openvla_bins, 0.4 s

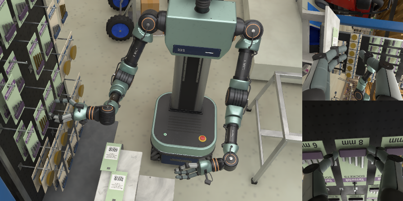R -423 35 1521, -99 -12 6, -13 75 -65, 69, tips 0 -43 145, 12 43 147, -12 42 147. L 121 320 1538, -98 20 -1, -11 -58 -81, 28, tips 0 23 145, 12 -22 147, -12 -22 147. Camera 1741, 2 -65 -76

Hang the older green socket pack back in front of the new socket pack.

128 128 128 128 128 128 100 128 129 128 128 127 128 128 127 128 128 128 128 128 128 128 56 128 128 128 128 128 128 128 128 128
